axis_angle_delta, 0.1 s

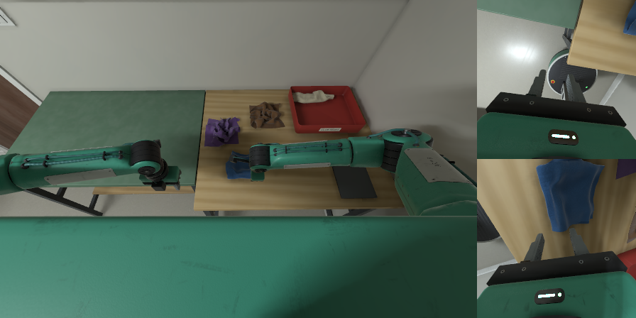R 473 -70 98, 25 0 -97, 97 0 25, 51. L 371 244 181, 0 1 -100, 1 -100 -1, 41. Base. Head 0 60. Camera 122 1 815, 50 0 -87, 0 -100 0

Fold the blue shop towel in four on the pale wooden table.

right position: 0.7 -1.8 0.4; rotation: -0.01 1.00 0.00 5.1
left position: 0.0 0.0 0.0; rotation: 0.94 0.33 -0.12 0.1
base: 0.0 0.0 0.0
head: 0.1 0.0
